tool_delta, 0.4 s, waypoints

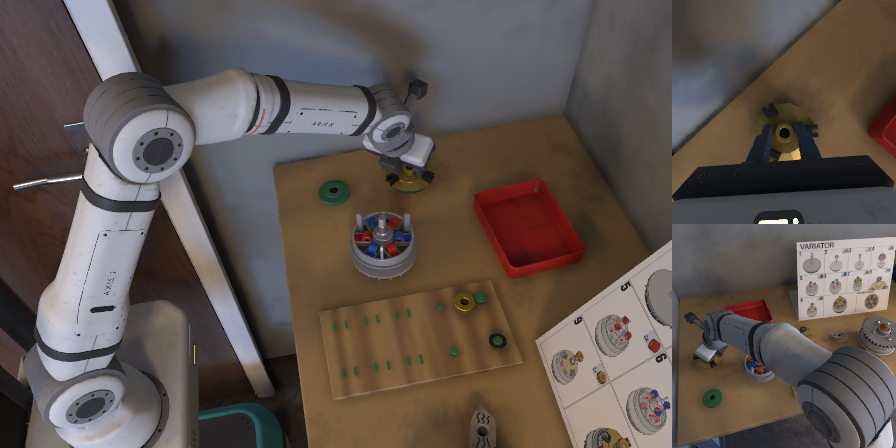R 65 787 765, 22 90 38, 87 0 -50, 33. Camera 829, -7 78 63, 100 9 0

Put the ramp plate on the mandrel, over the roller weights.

R500500499500500500467
